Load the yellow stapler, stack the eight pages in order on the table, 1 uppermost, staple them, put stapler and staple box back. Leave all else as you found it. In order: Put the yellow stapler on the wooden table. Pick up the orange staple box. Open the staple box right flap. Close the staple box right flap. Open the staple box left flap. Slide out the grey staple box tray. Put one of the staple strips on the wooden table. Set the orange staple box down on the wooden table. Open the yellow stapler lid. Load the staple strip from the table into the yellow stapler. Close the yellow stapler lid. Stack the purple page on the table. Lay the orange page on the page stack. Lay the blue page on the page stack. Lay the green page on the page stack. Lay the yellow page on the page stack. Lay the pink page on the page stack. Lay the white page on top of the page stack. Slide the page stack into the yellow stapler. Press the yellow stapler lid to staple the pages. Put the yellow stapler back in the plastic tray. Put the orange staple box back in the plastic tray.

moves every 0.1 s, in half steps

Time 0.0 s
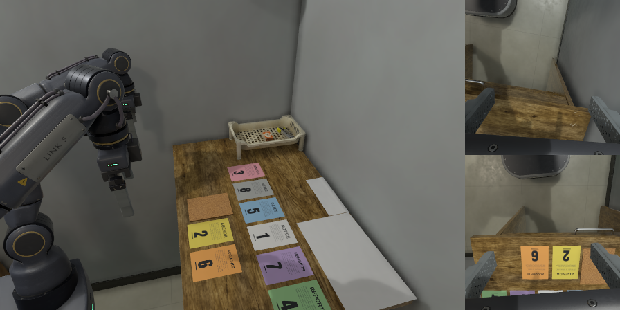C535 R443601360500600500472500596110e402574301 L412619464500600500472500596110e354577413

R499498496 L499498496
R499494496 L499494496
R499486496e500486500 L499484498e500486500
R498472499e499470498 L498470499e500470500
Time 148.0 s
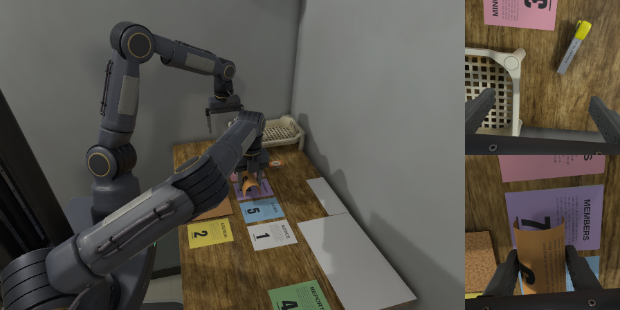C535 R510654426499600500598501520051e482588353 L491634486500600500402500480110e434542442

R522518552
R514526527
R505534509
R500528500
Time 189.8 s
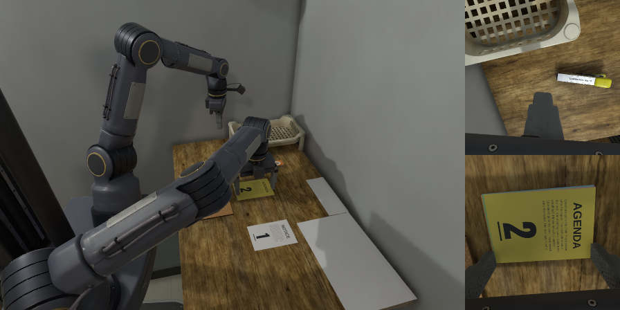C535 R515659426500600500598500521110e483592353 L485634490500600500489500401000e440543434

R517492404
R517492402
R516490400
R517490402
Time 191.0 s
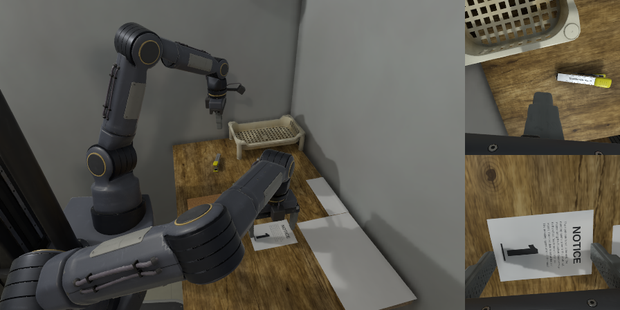C535 R524660384500600500598500520110e487585316 L485634490500600500489500401000e440543434

R499508498
R500518500
R498518501
R498512499
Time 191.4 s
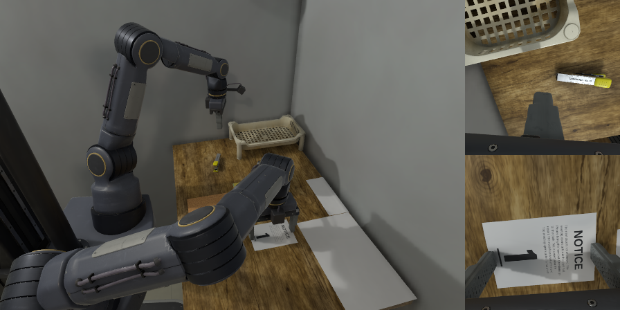C535 R524663384500600500598500520110e488586316 L485634490500600500489500401000e440543434

R497508497
R499508496
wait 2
R499508498500500500490
R499508496500500500490
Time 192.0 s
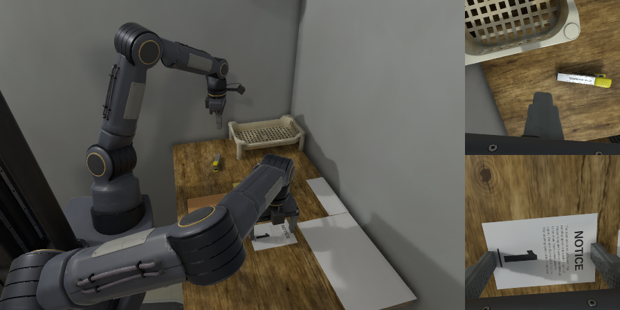C535 R524663384500600500598500520110e488587317 L485634490500600500489500401000e440543434

R497508497500500500490
hold
R497508497500500500490
R497508497500498500490 L498496499
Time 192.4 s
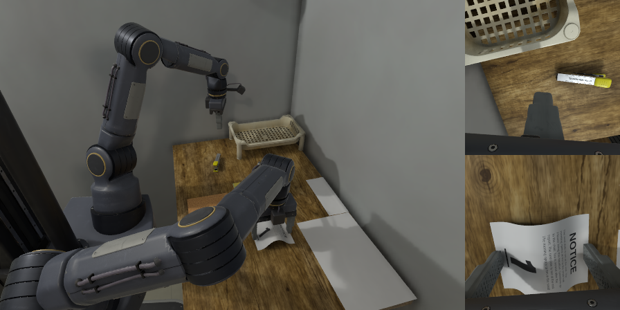C535 R524663384500600500598500520091e488586317 L485634490500600500489500401000e440543434

R499508498500500500490
hold
R497508497500500500497
R497508497
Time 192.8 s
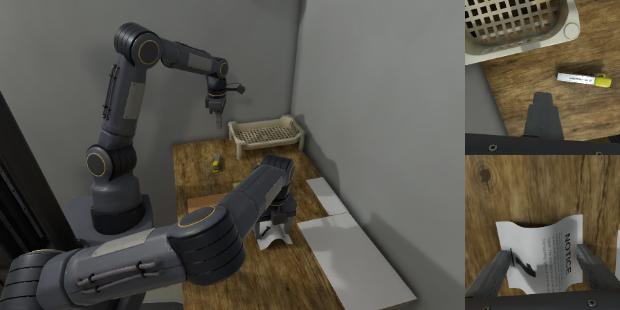C535 R524663384500600500598500520078e488587317 L485634490500600500489500401000e440543434

hold
R497502497
R497494497
R497490497
R498488499
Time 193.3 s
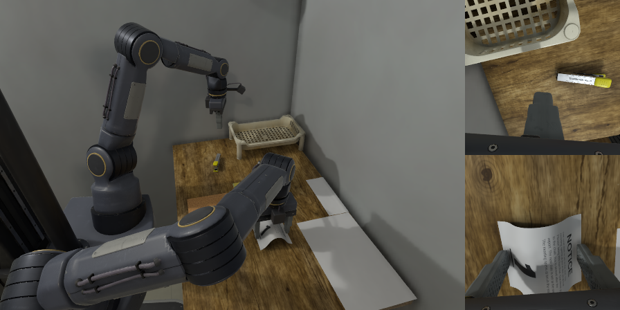C535 R524662384500600500598500520078e488586316 L485634490500600500489500401000e440543434

R498492499
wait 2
R498498499500500500490
R498498499500500500490
R499498498500500500490
hold
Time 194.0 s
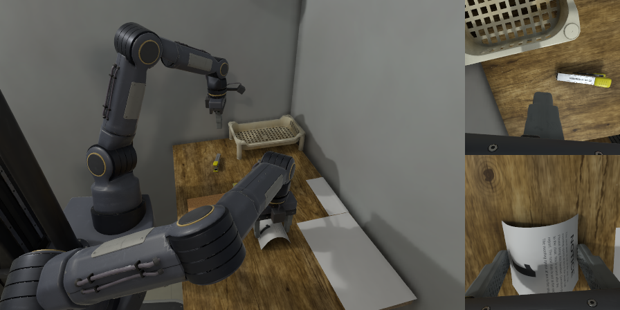C535 R524662384500600500598500520078e488586316 L485634490500600500489500401000e440543434

R498498499500500500490
R498498499499500498490
R498500499499500498490
R498500499500500500490
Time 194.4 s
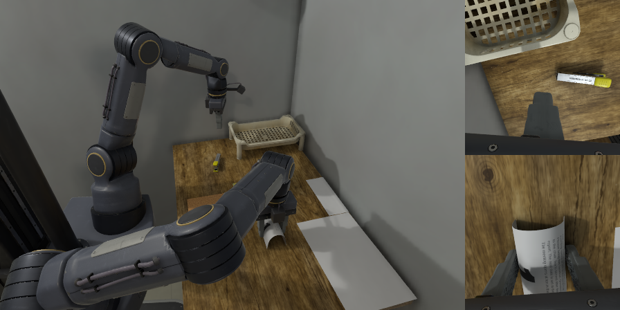C535 R524662384500600500598500520053e488585317 L485634490500600500489500401000e440543434

hold
R499498498500500500503
R498494499
R496478501
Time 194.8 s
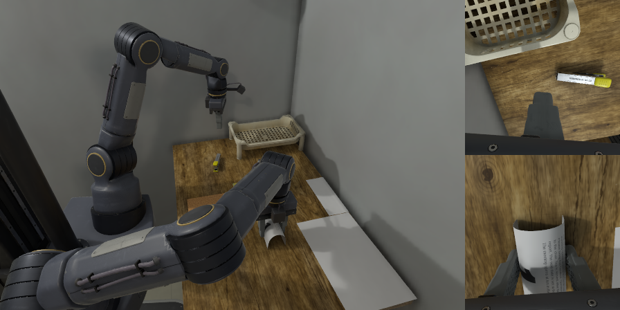C535 R524661384500600499598500520051e488585317 L485634490500600500489500401000e440543434

R496462509
R491466536
R484480564
R480490586
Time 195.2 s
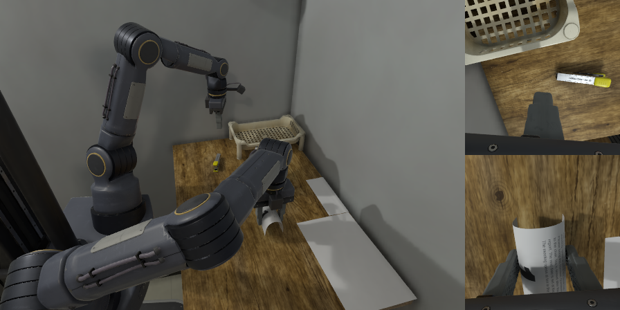C535 R523656389500600500598500520051e487584323 L485633490500600500489500401000e440543434

R480496595
R477500599
R476500604
R477498599
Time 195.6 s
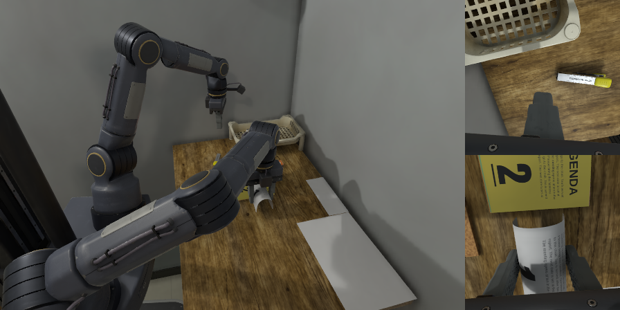C535 R518655413500600499598501520051e485588343 L485634490500600500489500401000e440543434

R479500597502498499500
R481506582
R485512560
R492524533
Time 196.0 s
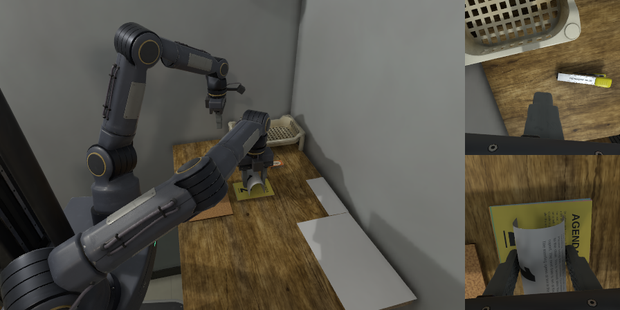C535 R514657432499600500598501521051e480595361 L485634490500600500489500401000e439543434

R497530511
R498522501
hold
hold
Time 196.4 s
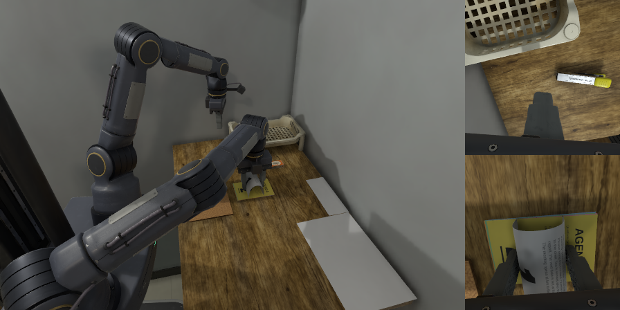C535 R514661433500600500598500521051e480597363 L485634490500600500489500401000e439543434

hold
R499498496500500500540
R499500496500500500540
R498502499500500500540
R498502499502500499540
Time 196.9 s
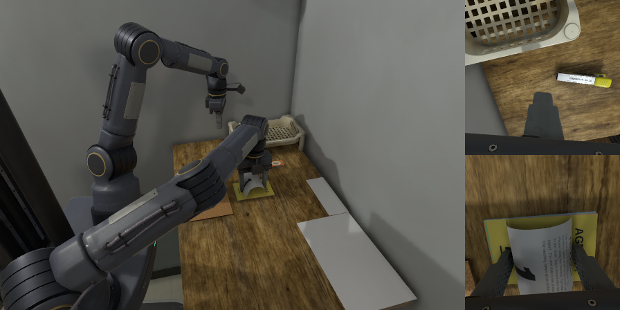C535 R514661433500600500598500521068e480598363 L485634490500600500489500401000e439543434

R498502499501500498535
hold
R497500497500500500500
R497500497
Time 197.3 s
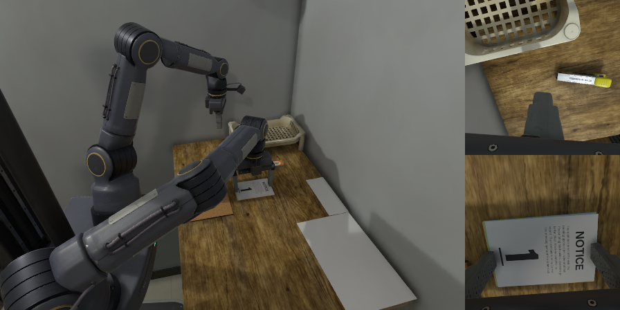C535 R514662433501600500598499521110e480597362 L485634490500600500489500401000e439543434

hold
R498496499
R498488499
R498482499
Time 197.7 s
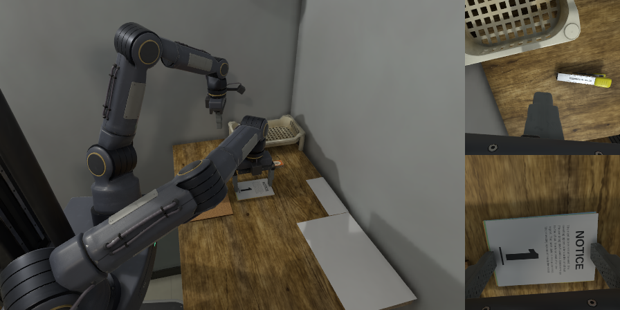C535 R514661433500600500598500521110e480597362 L485634490500600500489500401000e439543434

R498486499
hold
hold
hold
R499498496500476500494
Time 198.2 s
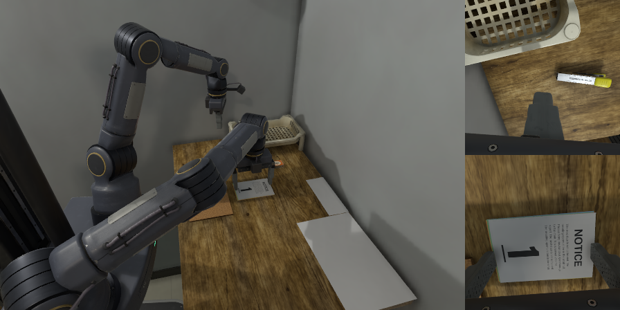C535 R514660433500600500598500521110e480597363 L485634490500600500489500401000e440543434

R499498496500448500500
R498498499500424500500
R498498499500408500500
R497498497500402500500
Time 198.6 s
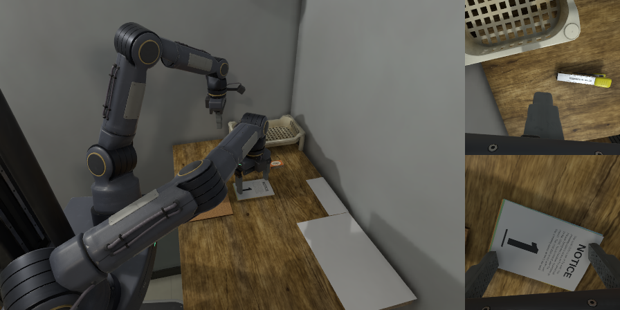C535 R514660434500600500580500560105e480598362 L485634490500600500489500401000e440543434

R499498496499400498500
R498498499499400498500
R498498499500404500500
R498498499500420500500
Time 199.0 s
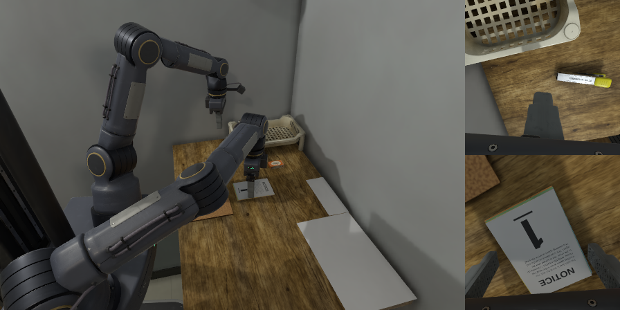C535 R514660433500600500509500600104e481599362 L485634490500600500489500401000e439543434

R499498496500438500500
R497498497500464500500
hold
hold
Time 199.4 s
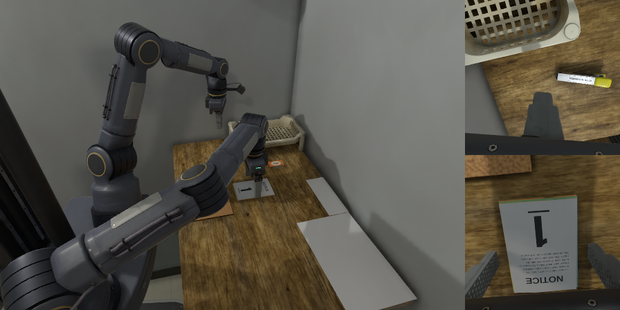C535 R514660433500600500480500598104e481600362 L485634490500600500489500401000e439543434

hold
R499510498
R499522498e499506504
R498522499
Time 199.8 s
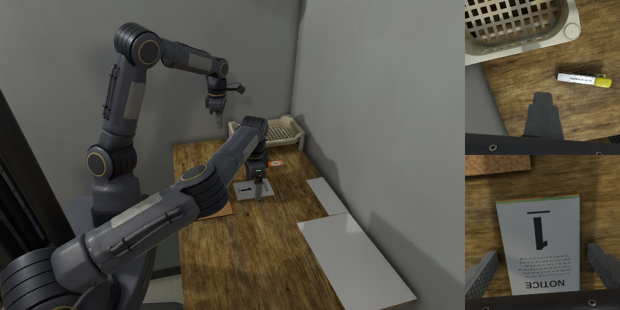C535 R514662433500600500480500598104e481600362 L485634490500600500489500401000e439543434

R498514499
hold
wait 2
R497504497500500500479
hold
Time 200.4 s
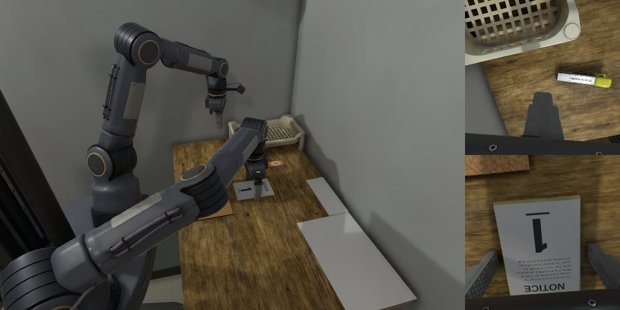C535 R514664433500600500480500598104e481601362 L485634490500600500489500401000e440543434

hold
hold
hold
hold
R499500498
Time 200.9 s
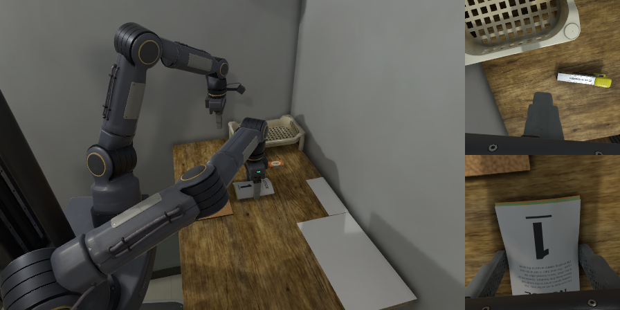C535 R514664433500600500480500598083e481601362 L485634490500600500489500401000e440543434

R499494498
R499490498
R498484499
R495482497
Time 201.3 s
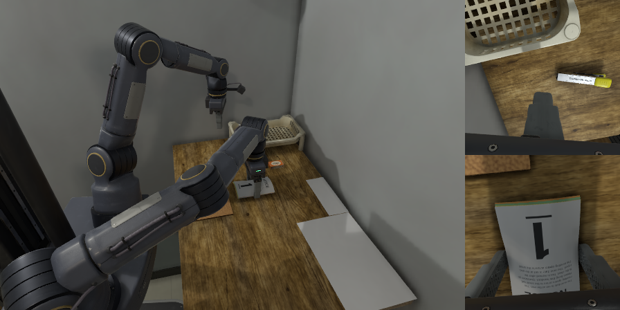C535 R514662433500600500480500598083e481600362 L485634490500600500489500401000e440543434

R497478497
R489476499
R473478501500502500500
R449486503500504500500
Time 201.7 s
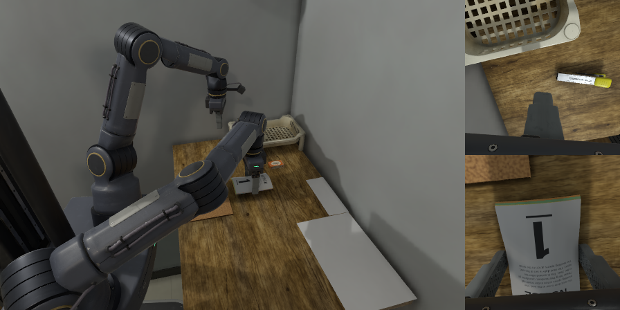C535 R511658434500600500481500598083e480597361 L485634490500600500489500401000e439543434

R425492508500506500500
R409498508500508500500
R403500508500508500500
R403500510500508500500
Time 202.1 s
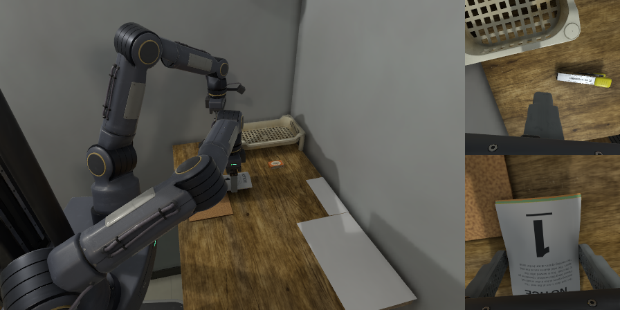C535 R493657436500600500486500599083e480592359 L485634490500600500489500401000e439543434

R407500509500508500500
R405500509500508500500
R405500509501508502500
R425504514502506501500
